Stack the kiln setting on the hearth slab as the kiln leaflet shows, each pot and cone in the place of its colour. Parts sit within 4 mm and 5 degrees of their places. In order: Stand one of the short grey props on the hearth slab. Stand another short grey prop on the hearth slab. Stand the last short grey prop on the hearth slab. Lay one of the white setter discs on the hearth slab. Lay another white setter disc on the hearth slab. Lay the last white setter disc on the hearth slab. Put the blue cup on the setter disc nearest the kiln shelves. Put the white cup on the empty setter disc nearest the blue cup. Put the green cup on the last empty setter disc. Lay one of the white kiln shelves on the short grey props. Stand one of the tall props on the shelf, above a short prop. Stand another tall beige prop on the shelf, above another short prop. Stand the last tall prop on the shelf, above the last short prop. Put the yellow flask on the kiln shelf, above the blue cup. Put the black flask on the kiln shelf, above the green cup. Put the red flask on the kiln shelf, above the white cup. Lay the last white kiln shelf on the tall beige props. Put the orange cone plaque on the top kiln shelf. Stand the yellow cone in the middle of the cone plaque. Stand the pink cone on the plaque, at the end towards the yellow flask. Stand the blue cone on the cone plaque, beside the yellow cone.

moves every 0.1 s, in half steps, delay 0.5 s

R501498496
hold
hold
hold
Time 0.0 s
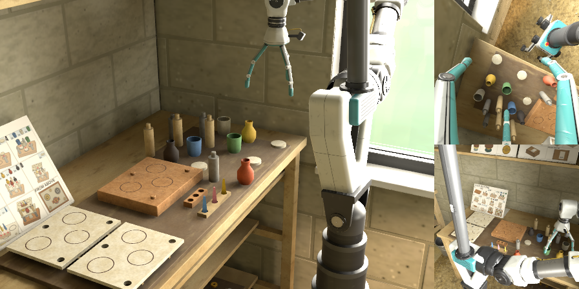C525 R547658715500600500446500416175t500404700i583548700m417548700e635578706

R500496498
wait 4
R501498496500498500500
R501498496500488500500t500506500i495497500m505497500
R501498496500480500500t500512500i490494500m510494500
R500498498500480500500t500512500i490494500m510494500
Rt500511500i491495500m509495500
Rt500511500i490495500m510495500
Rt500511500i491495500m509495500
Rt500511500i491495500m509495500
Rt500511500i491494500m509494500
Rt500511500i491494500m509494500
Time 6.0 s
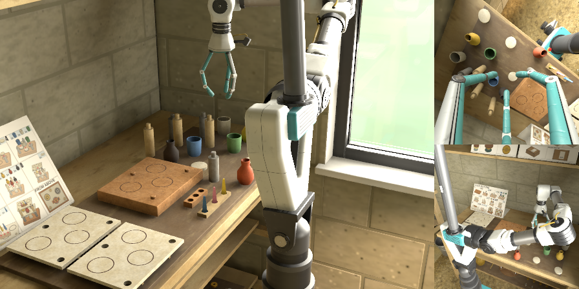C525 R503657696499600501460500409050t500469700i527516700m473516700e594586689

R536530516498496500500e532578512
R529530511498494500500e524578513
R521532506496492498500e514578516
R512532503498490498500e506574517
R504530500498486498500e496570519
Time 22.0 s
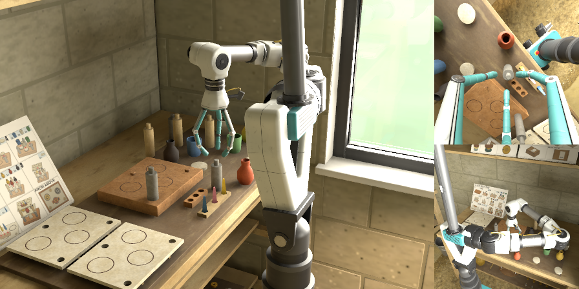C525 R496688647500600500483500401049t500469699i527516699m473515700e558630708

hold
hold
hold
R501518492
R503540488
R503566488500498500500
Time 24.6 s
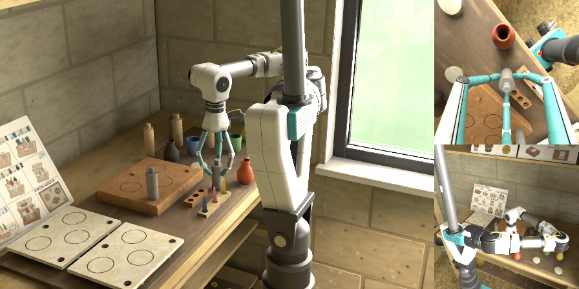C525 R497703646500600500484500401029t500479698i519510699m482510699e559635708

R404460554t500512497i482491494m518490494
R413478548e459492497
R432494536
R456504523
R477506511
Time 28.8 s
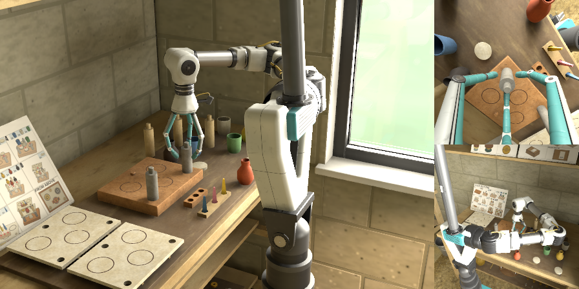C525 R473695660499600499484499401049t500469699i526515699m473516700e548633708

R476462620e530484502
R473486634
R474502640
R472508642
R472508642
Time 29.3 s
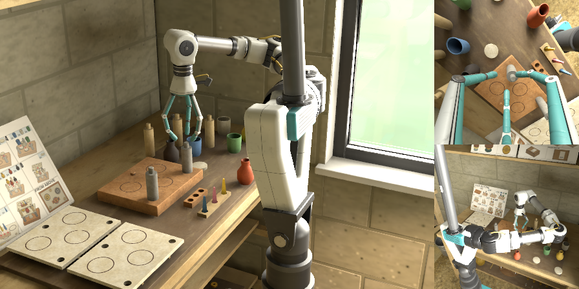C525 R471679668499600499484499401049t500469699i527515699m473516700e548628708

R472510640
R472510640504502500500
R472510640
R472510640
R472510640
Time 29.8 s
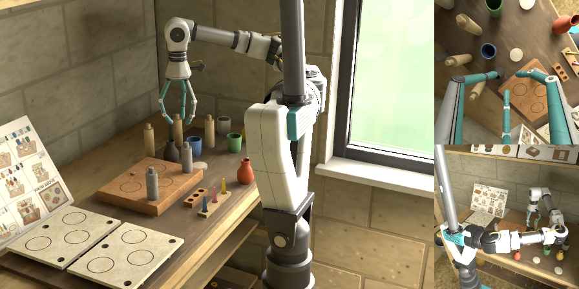C525 R465679696500600498484498401049t500469699i527515699m473516700e551627708

R472510640
R472512638
R473520634
R476530622
R482542591
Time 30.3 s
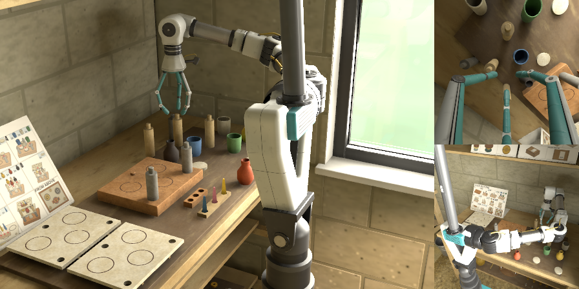C525 R459681724500600498483498402049t500469699i527515699m473516700e545627707

R489546558
R495536527
hold
hold
hold
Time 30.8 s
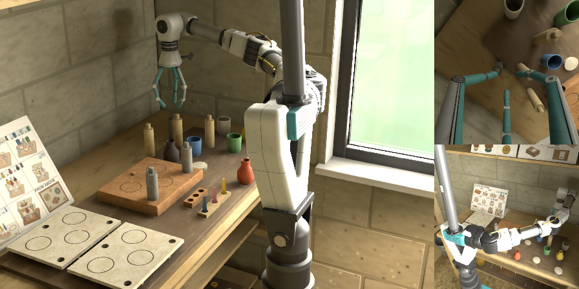C525 R454687750500600498483498402049t500469699i527515699m473516700e530626704

R500498496502500500500
hold
hold
R502496496
hold
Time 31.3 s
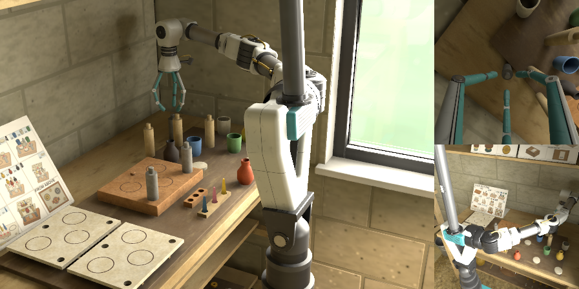C525 R453691754500600499483499401049t500469699i527515699m473516700e527628703

hold
hold
hold
R501496494
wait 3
R503516494
R505538491
R505566491500498500500
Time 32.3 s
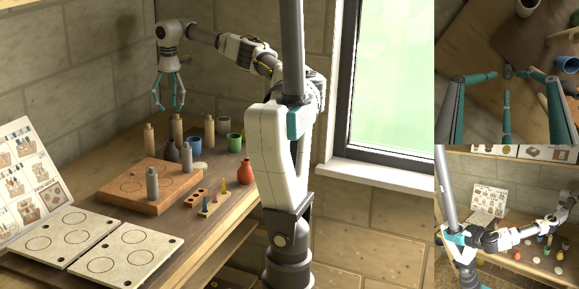C525 R453691754500600500483500401049t500469699i527515699m473516700e527628703

R505578493
R504572496
R502554496t500503500i498499500m503498500
R502532496t500505500i496498500m505497500
R502516496t500505500
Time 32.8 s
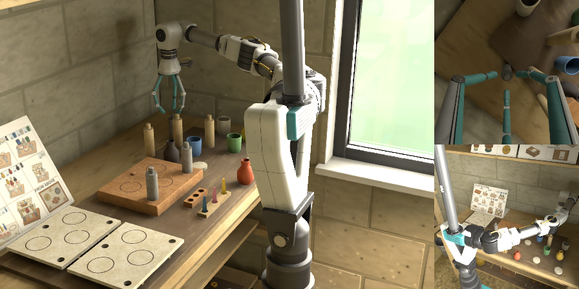C525 R453696753500600500483500401049t500469699i527515699m473516700e528630704

Rt500505500i496498500m505497500
Rt500505500i496498500m505497500
Rt500505500i496498500m505497500
Rt500501500i496498500m505497500
Rt500499500i496498500m501499499
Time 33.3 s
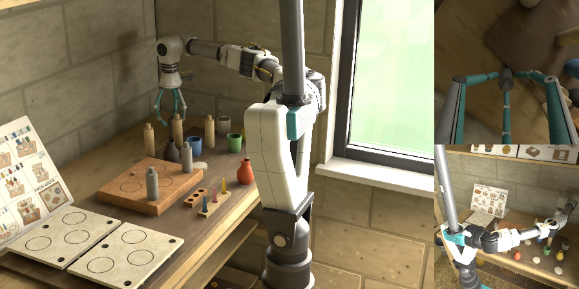C525 R453707753500600500484500401041t500473699i524514699m478513700e529635704

Ri500500501
Rt500507498i495497498m508496497
Rt500512497i489494496m514492496
R502484496i488493496m514492496
R501464494i488493496
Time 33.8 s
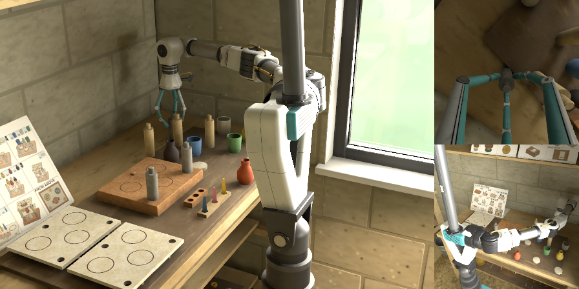C525 R453708753500600500484500401032t500476700i519511699m482511700e529635704

R499432490
R498402482500504500500
R494380468500506500500t500510497i487493495m514491495
R490370453500508500500t500512497i485492495m516490494
R486372431500508500500t500513496i483491494m518489493
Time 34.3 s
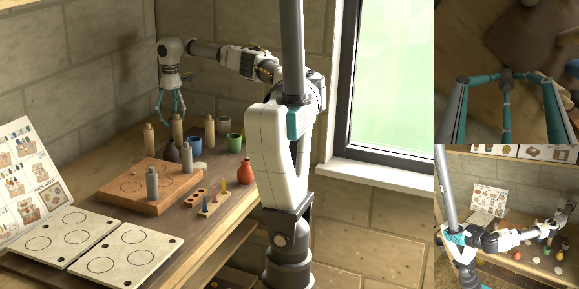C525 R454707753500600500484500401029t500478699i518511699m483510699e529635704

R482384414500508500500t500514496i483490494m519489493
R478402394500508500500
R474420380500508500500e500474498
R471440369500510500500t500513496e496484496
R470456363500510500500e492488497
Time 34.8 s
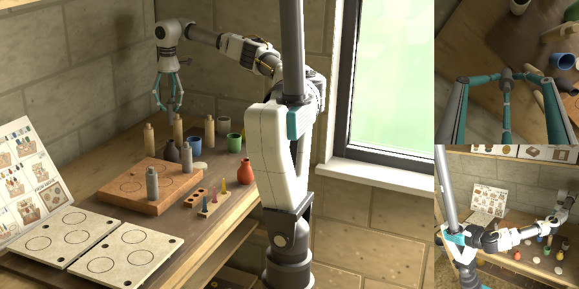C525 R452685747500600500480500402029t500479699i518511699m483510699e530626704

R467472357498510500500
R467482357498508498500
R467488355498508498500
R467488355498508500500e466492488
R469492355498510500500e466484486
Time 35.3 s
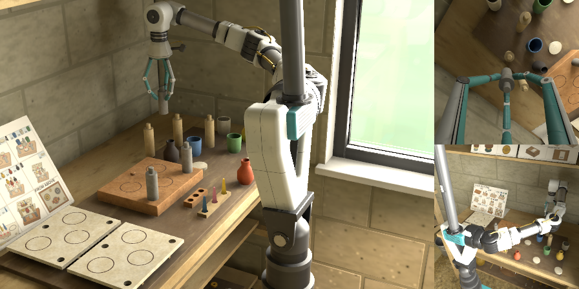C525 R446670725499600501474501403029t500479699i518511699m483510699e531621704

R467494355498510500500
R467502355498510500500
R467510355498508500500
R467524359498508500500
R470538365500508500500
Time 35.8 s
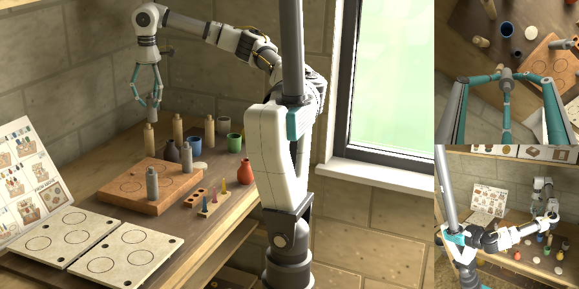C525 R440668697500600501468501405029t500479699i518511699m483510699e526620702

R472558378500508500500
R478580398500508500500
R483588425498508500500
R492582453i482491494
R497560476
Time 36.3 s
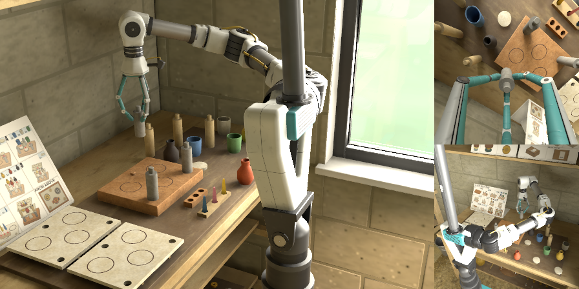C525 R433671669500600500462500407029t500479699i518511699m483510699e515620697

R501534488
hold
hold
hold
hold
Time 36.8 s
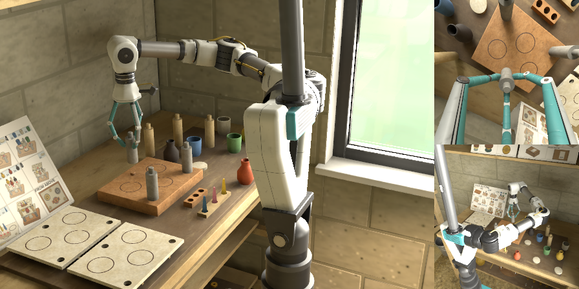C525 R430687655500600500458500409029t500479699i518511699m483510699e508627694

hold
hold
Ri483491494m520489492
hold
R500498500
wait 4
R500508500
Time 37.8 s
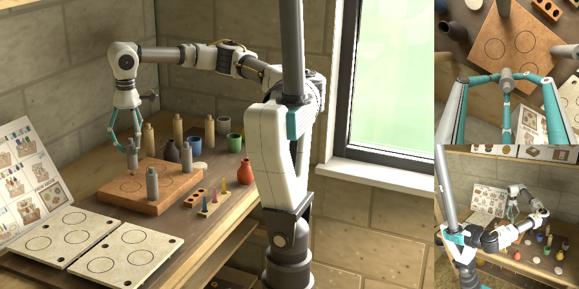C525 R430689655500600500458500409029t500479699i518511699m483511699e508628695

R498518502498500502500
R498526502
R500524500
R502522498
R502520496
hold
R502506498
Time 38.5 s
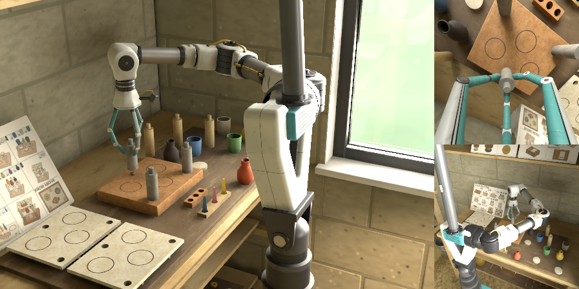C525 R429691655499600499458499409029t500479699i518511699m483511699e509629695

hold
hold
Rt500506499i491496498m510494497
Rt500499500i500500501m500500501
Ri501500500m499500500
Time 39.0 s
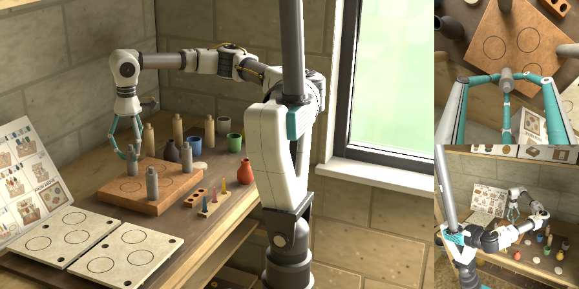C525 R429696655499600499458498409028t500479699i518511699m483511699e509631695

Rt500498500i501501500m499501500
R500500498t500498500i502501499m499501499
Rt500497500m498501500
Rt500494500i506503500m493504500
Rm493503500
Rt500496500
hold
Ri501500500
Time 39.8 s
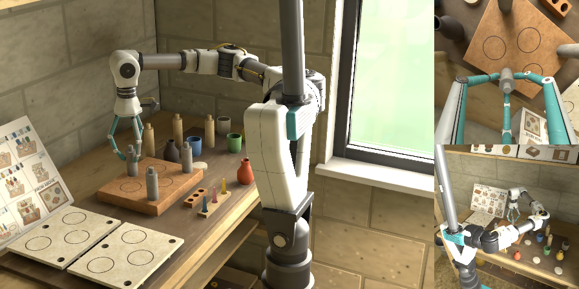C525 R429696656499600499458498409035t500476699i521513699m481512700e510632695

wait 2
R502476496t500494501i505503500m495503500
R504452498t500490501i509505500m491505500
R515418504t500491500
R532398512e526450513
R562402531
R590422544
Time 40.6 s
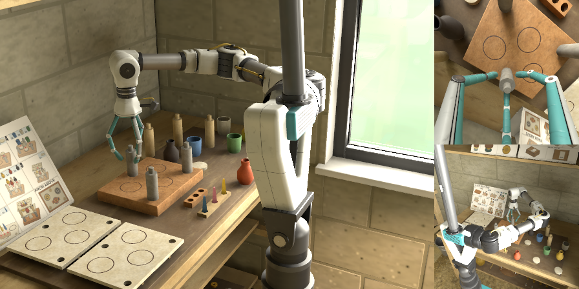C525 R429696655499600499458498409048t500470699i526516699m474516700e509631695

R612454559500500498500
R623480566
R627502568502500498500
R628518566
R624536564502500498500
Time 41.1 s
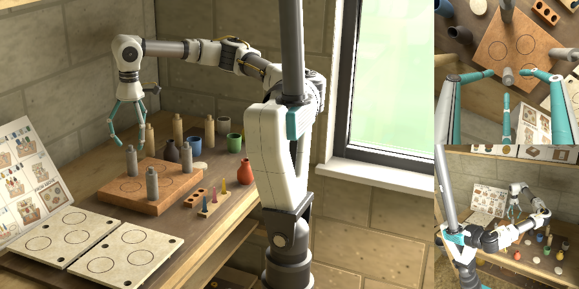C525 R434681658498600499458498409068t500459699i535520699m465520700e516623699

R620552561
R607572556
R594590547
R573606538502500498500
R553614526
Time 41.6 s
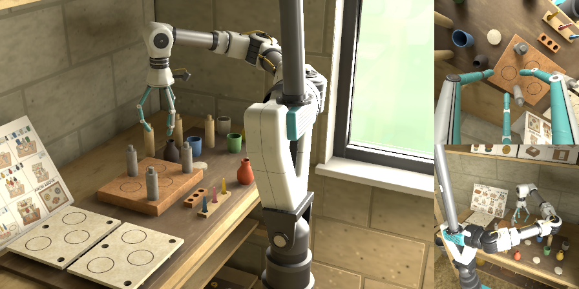C525 R458679672498600500458499409068t500459699i535520699m465520700e542625707

R534604514
R519584506
R508552501
hold
hold
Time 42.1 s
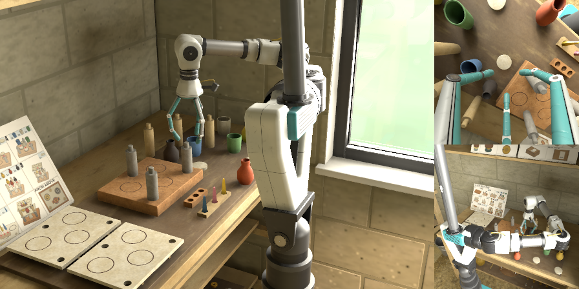C525 R478695682499600500458500409068t500459699i535520699m465520700e564632708

hold
R502498498
hold
hold
R502518496
